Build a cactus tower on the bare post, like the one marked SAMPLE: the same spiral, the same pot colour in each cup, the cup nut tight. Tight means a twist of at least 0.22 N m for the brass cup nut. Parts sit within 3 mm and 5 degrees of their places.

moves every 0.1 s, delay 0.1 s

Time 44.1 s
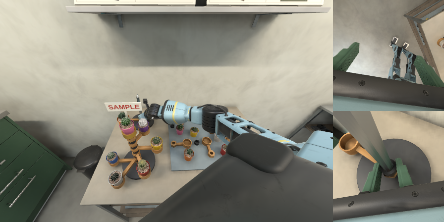C540 R454635391448568551570500572029e548576326 L381544224500600499568500574110e393495148 E468540

R500499500
hold
hold
R500500500500500500512
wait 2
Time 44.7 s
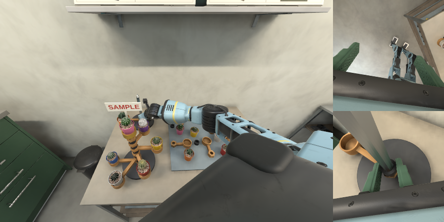C540 R454635391448568551570500572036e548576327 L381544224500600499568500574110e393495148 E468540

hold
hold
hold
R505489495
R512479489
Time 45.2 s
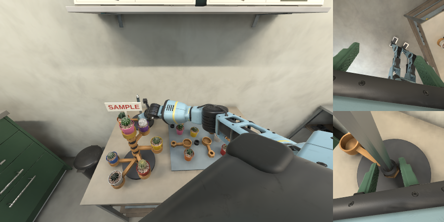C540 R455634390448569551570500572041e549576327 L381544224500600499568500574110e393495148 E468540

R521472487498501499500
R530473487496503497500
R543479492492507493500
R555488496488510489500e532478504
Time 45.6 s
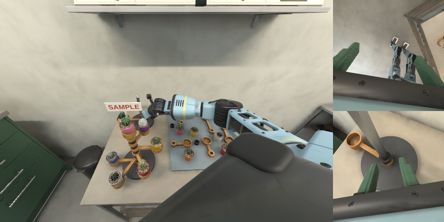C540 R465624385452572550572500569041e560572329 L381543224500600500568500574110e393495148 E468540

R561491497486511488500e531477502
R562492497485511488500
R563492497484511489500
R563492497483512489500
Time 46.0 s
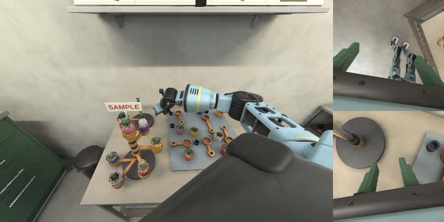C540 R494619383475589538584500555041e577562329 L381544224500600499568500574110e393495149 E468540

R563493497483512490500
R562494496483512491500
R562497496482511491500
R562499496481512492500
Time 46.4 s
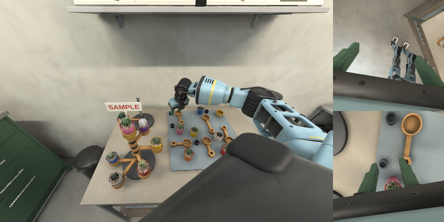C540 R521617382492598518592500540041e587557327 L381544224500600499568500574110e393495149 E468540

R562502495481512493500
R562503495482512494500
R560504495482511495500
R559504495482511495500
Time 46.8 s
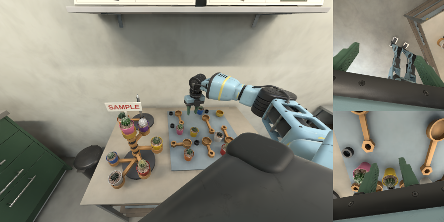C540 R547618380502600491597500523041e593556324 L381544224500600500568500574110e392495149 E468540

R557504495482511496500
R553504495483511497500
R542503496486509498500
R530502497490506499500
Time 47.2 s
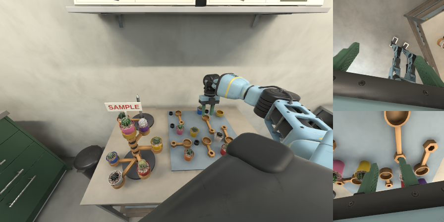C540 R567619378503595469600500509041e594556324 L381544224500600500568500574110e392495148 E468540

R516501499495503499500
hold
hold
R500513494500500500500
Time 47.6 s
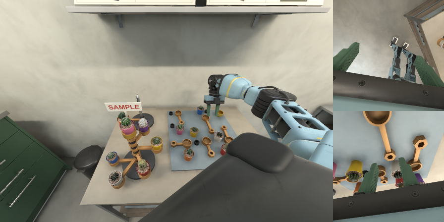C540 R573619377502593463600500505041e592557324 L381544224500600499568500574110e393495149 E468540

R501527487
R502538483e511508493
R501540484
R500537489
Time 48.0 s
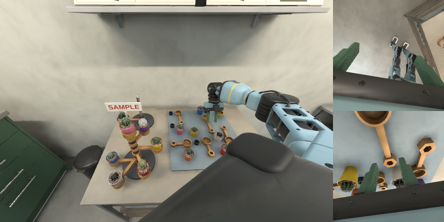C540 R574632372502593462600500505041e595560322 L381544224500600499568500574110e392495149 E468540

R500530494
R500517498
hold
hold
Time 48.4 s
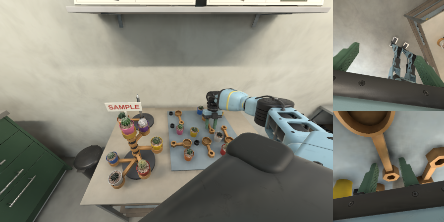C540 R574642369502593462600500504041e595564321 L381544224500600499568500574110e393495148 E468540

R500500500500500500460
R500500500
hold
hold
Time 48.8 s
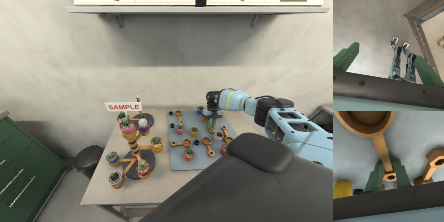C540 R574642369502593462600500504017e595564321 L381544224500600499568500574110e393495149 E468540

hold
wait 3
R498486501500499500500
R495471502500495500500
R483465504500483500500
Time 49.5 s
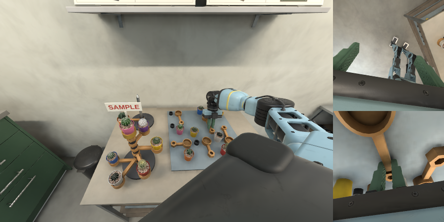C540 R573638370502593463600500506013e596562321 L381544224500600499568500574110e393495148 E468540

R472467507500471500500
R464469510500465500500
R463469511500463500500
R463470511500463499500
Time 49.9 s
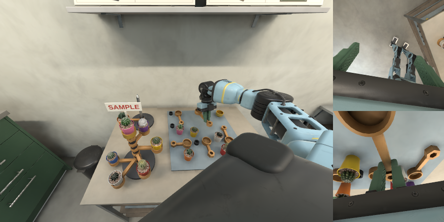C540 R563626372515593466591500540013e590559325 L381544224500600499568500574110e393495149 E468540

R463470511500463499500
R462470511500463500500
R462470512500463500500
R462470512500463500500
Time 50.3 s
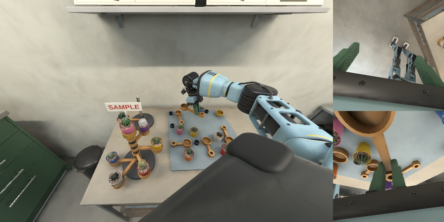C540 R547613377531593479556500583013e579554330 L381544224500600499568500574110e393495149 E468540

R461470512500463500500
R460470513500462500500
R460471513500463500500
R460471512500463500500
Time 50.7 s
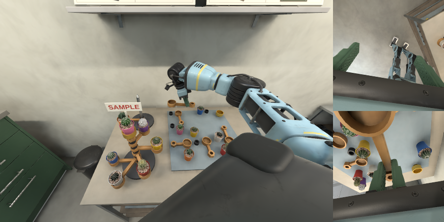C540 R528598383538593501497500600013e564547333 L381544224500600499568500574110e393495149 E468540

R460470512501463500500
R460470512501464501500
R462473511500466501500
R469478509500472500500
